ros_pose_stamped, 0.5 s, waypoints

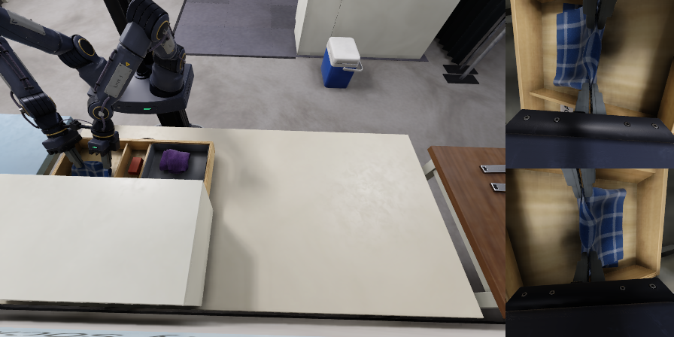R 543 -71 82, 42 21 -88, 90 -1 43, 3. L 543 34 82, 42 -21 -88, -90 0 -43, 3. Base. Camera 989 575 824, -52 0 -85, -3 100 2
right_pose: {position: {x: 0.5435, y: -0.0709, z: 0.0818}, orientation: {x: 0.672, y: 0.700, z: 0.227, w: 0.081}}
right_gripper: {position: 0.0030}
left_pose: {position: {x: 0.5435, y: 0.0340, z: 0.0817}, orientation: {x: -0.669, y: 0.703, z: -0.226, w: 0.082}}
left_gripper: {position: 0.0027}
base: {forward: 0.0000, left: 0.0000, turn_left: 0.000}

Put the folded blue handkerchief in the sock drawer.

right_pose: {position: {x: 0.5008, y: -0.0701, z: 0.0566}, orientation: {x: 0.678, y: 0.702, z: 0.209, w: 0.065}}
right_gripper: {position: 0.0000}
left_pose: {position: {x: 0.5009, y: 0.0343, z: 0.0565}, orientation: {x: -0.675, y: 0.705, z: -0.208, w: 0.062}}
left_gripper: {position: 0.0041}
base: {forward: 0.0000, left: -0.0004, turn_left: 0.000}
